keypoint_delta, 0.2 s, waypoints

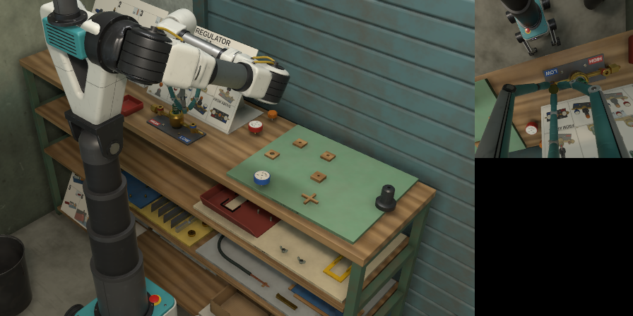R -165 1001 1653, 0 100 0, -2 0 100, 18, tips 0 -15 199, 13 8 199, -14 8 199. Base. Camera 1971, 0 59 81, 100 -1 0

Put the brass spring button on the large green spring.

R470479551499500516500500487t500506498i490495497m508495497 B500500500
